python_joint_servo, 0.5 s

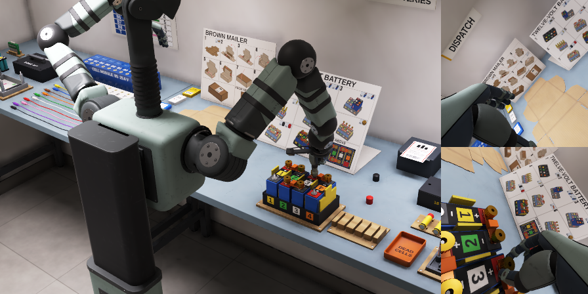R joints 143 16 -16 123 -27 6 -51, 462 -245 120, 0 0 -100, 86 51 0, 6, tips 14 27 104, 17 54 106, 5 37 55, -8 34 49. L joints 170 60 50 103 84 -19 -53, 435 359 401, 0 0 -100, -100 0 0, 81, tips 13 10 103, 18 -89 104, 3 -89 105, -11 -90 102. Torso joints 739. Base. Camera -854 -1016 1087, 66 57 -50, 63 -78 -6
right.servo_j([2.498, 0.281, -0.287, 2.149, -0.470, 0.107, -0.890])
right.gripper.move(0.006)
right.move_thumb(0.014, 0.027, 0.104)
right.move_index(0.017, 0.054, 0.106)
right.move_middle(0.005, 0.037, 0.055)
right.move_ring(-0.008, 0.034, 0.049)
left.servo_j([2.965, 1.043, 0.878, 1.794, 1.473, -0.337, -0.930])
left.gripper.move(0.081)
left.move_thumb(0.013, 0.010, 0.103)
left.move_index(0.018, -0.089, 0.104)
left.move_middle(0.003, -0.089, 0.105)
left.move_ring(-0.011, -0.090, 0.102)
torso.move(0.739)
base.move(0.000, 0.000, 0.000)

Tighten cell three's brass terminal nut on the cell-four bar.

right.servo_j([2.523, 0.088, -0.179, 2.270, -0.176, 0.387, -0.217])
right.gripper.move(0.000)
right.move_thumb(0.018, 0.049, 0.095)
right.move_index(0.017, 0.031, 0.096)
right.move_middle(0.005, 0.038, 0.053)
right.move_ring(-0.008, 0.035, 0.047)
left.servo_j([2.965, 1.042, 0.879, 1.795, 1.473, -0.337, -0.928])
base.move(0.000, 0.000, 0.001)
